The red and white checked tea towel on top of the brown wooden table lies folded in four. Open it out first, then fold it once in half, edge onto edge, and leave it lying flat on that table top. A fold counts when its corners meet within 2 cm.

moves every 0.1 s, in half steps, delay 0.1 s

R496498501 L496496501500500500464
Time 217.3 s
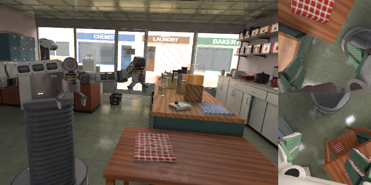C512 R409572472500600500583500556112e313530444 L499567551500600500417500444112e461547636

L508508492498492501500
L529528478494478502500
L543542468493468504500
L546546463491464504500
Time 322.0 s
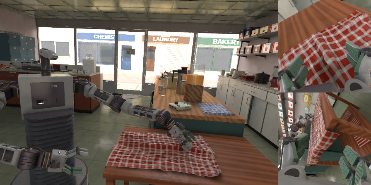C512 R436630434589527537475596490090e290611448 L583625478573559465456501410105e462592561

L478470510504498499500
R496496501 L462468514509500496500
L454468514511500495500
L451470517511500495500
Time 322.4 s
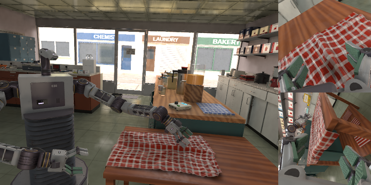C512 R436630434589527538475596490090e290611448 L577620480574559468457506410106e463595568

L440476522517500494500
L429484529521500492500
L419486531525500491500
L412486535527500491500e504508553
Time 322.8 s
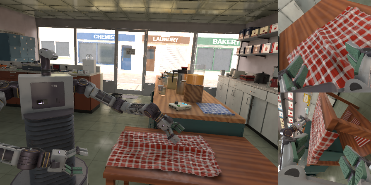C512 R436630434589527538475596490090e290611448 L564616485577559475457519412105e464601579

L404484537530498488500
L403484540530498488500
L402484538530500490500
L405482539530500490500
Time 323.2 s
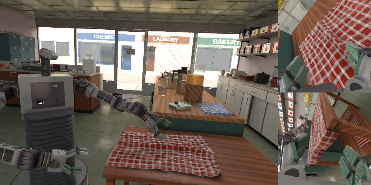C512 R436630434589527538475596490090e290611448 L544613493582556488460541418105e464602592

L404484537530498490500
L404484537530498490500
L402484538530498490500e504490514
L404488537530498488500e503494510
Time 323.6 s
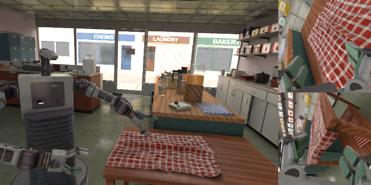C512 R436630434589527538475596490090e290611448 L524610501586550499464560429105e464601599

L402494538532498488500
L404502536532498489500
L423504529527498491500
L455502516515498494500
